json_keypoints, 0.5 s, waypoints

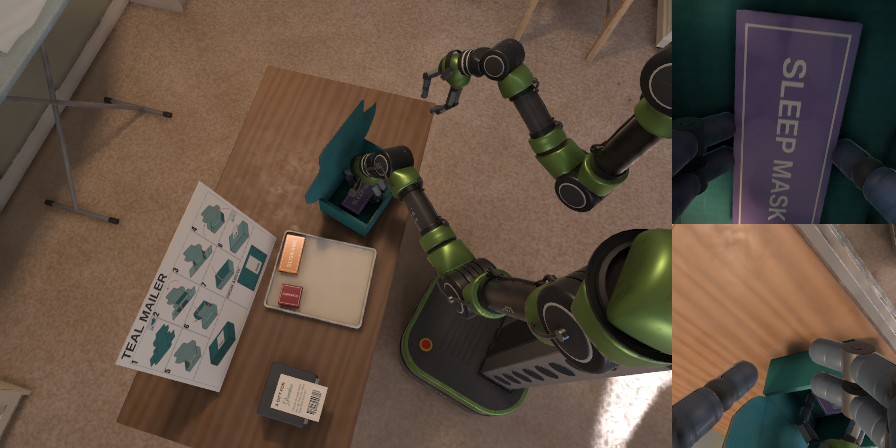R 494 -299 173, 27 26 -93, -91 39 -15, 31, tips 0 -25 145, 12 24 147, -12 24 146. L 550 -43 21, 0 0 -100, 100 -4 0, 57, tips 0 37 145, 12 -36 146, -12 -36 147. Base. Camera 307 486 1197, 20 -31 -93, -86 -52 -1
{"right": {"points": [462.2, -330.3, 284.7, 517.6, -308.7, 177.3, 470.8, -288.6, 169.6], "thumb": [0.0, -24.8, 145.4], "index": [11.5, 23.8, 146.5], "middle": [-11.5, 23.7, 146.4]}, "left": {"points": [550.2, -43.2, 140.9, 588.5, -44.8, 20.9, 512.0, -41.8, 20.9], "thumb": [0.0, 37.5, 145.2], "index": [11.5, -36.1, 146.4], "middle": [-11.5, -36.3, 146.7]}, "base": [0.0, 0.0, 0.000]}

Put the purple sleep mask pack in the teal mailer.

{"right": {"points": [462.0, -329.7, 285.1, 517.4, -309.1, 177.6, 470.7, -289.0, 169.7], "thumb": [0.0, -24.4, 145.2], "index": [11.5, 23.4, 146.5], "middle": [-11.5, 23.4, 146.3]}, "left": {"points": [550.2, -43.2, 141.1, 595.8, -45.1, 21.1, 504.6, -41.6, 21.1], "thumb": [0.0, 45.1, 145.3], "index": [11.5, -43.3, 146.5], "middle": [-11.5, -43.6, 146.8]}, "base": [0.0, -0.2, 0.000]}
